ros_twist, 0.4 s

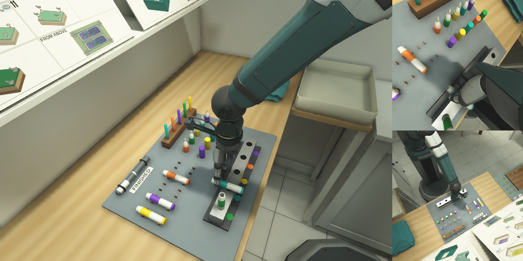R 571 119 864, -9 59 -80, 4 -80 -60, 4, tips 15 33 124, 16 60 125, 6 44 72. Camera 434 451 1383, 38 -62 -68, -87 -49 -4

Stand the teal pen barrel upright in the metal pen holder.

twist: {linear: {x: -0.016, y: 0.002, z: 0.075}, angular: {x: 0.10, y: -0.67, z: 0.07}}
gripper: {position: 0.000}
thumb: {thumb_x: 0.000, thumb_y: 0.000, thumb_z: 0.000}
index: {index_x: 0.000, index_y: 0.000, index_z: 0.000}
middle: {middle_x: 0.000, middle_y: 0.000, middle_z: -0.006}
